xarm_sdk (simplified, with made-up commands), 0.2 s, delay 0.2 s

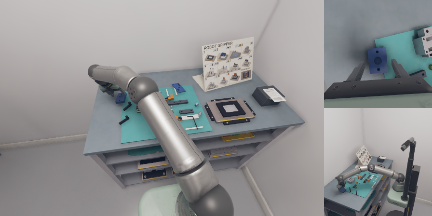R 692 316 58, 27 -24 -93, -18 -96 19, 72. Base. Head -9 49. Camera 10 138 660, 65 -10 -75, -15 -99 0
arm.set_servo_cartesian([692.3, 316.0, 58.0, 168.4, -18.0, -7.2])
arm.set_gripper_position(556)
base.move(0.0, 0.0, 0.0)
head.move(-8.7, 48.7)

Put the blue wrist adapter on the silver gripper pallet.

arm.set_servo_cartesian([692.1, 314.4, 52.3, 168.5, -18.0, -7.2])
base.move(0.0, 0.1, 0.0)
head.move(-8.8, 48.7)
